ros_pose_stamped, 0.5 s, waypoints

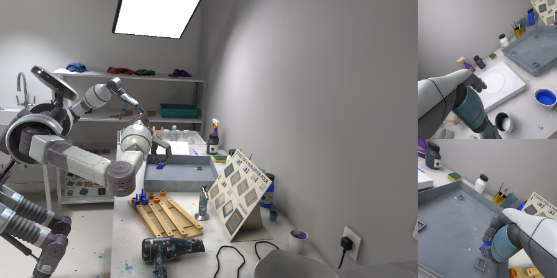R 689 -100 928, 0 0 -100, 99 -14 0, 11, tips 23 45 152, 31 73 153, 6 79 155. L 564 463 1046, 0 1 -100, -99 17 0, 119, tips 21 14 152, 30 -130 154, 6 -130 154. Base. Camera 422 -1787 1560, 29 92 -27, 96 -28 8
right_pose: {position: {x: 0.6895, y: -0.0999, z: 0.9283}, orientation: {x: 0.756, y: 0.655, z: 0.000, w: 0.002}}
right_gripper: {position: 0.0109}
right_thumb: {thumb_x: 0.0230, thumb_y: 0.0446, thumb_z: 0.1522}
right_index: {index_x: 0.0308, index_y: 0.0729, index_z: 0.1529}
right_middle: {middle_x: 0.0057, middle_y: 0.0789, middle_z: 0.1550}
left_pose: {position: {x: 0.5638, y: 0.4633, z: 1.0459}, orientation: {x: -0.645, y: 0.764, z: 0.003, w: 0.003}}
left_gripper: {position: 0.1190}
left_thumb: {thumb_x: 0.0214, thumb_y: 0.0135, thumb_z: 0.1519}
left_index: {index_x: 0.0299, index_y: -0.1296, index_z: 0.1536}
left_middle: {middle_x: 0.0058, middle_y: -0.1301, middle_z: 0.1545}
base: {forward: 0.0000, left: 0.0000, turn_left: 0.000}

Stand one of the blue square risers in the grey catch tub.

right_pose: {position: {x: 0.7003, y: 0.0180, z: 0.9290}, orientation: {x: 0.757, y: 0.654, z: 0.002, w: 0.002}}
right_gripper: {position: 0.0000}
right_thumb: {thumb_x: 0.0220, thumb_y: 0.0673, thumb_z: 0.1438}
right_index: {index_x: 0.0297, index_y: 0.0619, index_z: 0.1490}
right_middle: {middle_x: 0.0069, middle_y: 0.0644, middle_z: 0.1494}
left_pose: {position: {x: 0.5637, y: 0.4634, z: 1.0465}, orientation: {x: -0.645, y: 0.764, z: 0.001, w: 0.003}}
base: {forward: 0.0000, left: 0.0001, turn_left: 0.000}
